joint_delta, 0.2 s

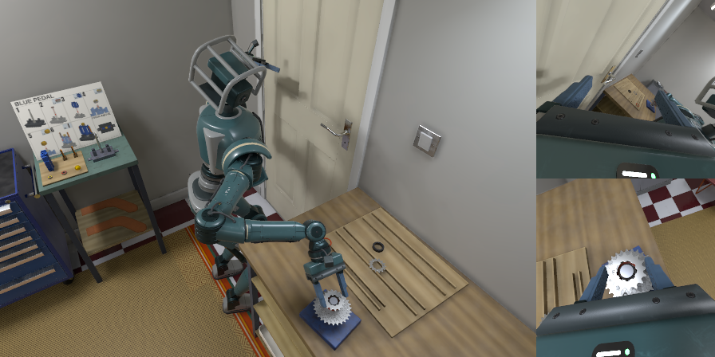R joints 82 128 -89 118 -131 72 81, 190 -694 131, 11 -67 -73, -99 -17 1, 65. L joints 21 49 56 129 -59 89 23, 286 310 409, 60 -80 -7, -71 -57 42, 110. Torso joints 323. Base. Camera -132 -1157 1063, 20 73 -66, 96 -27 -1

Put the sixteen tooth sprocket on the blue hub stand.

R498498489500491494509494 B500500500
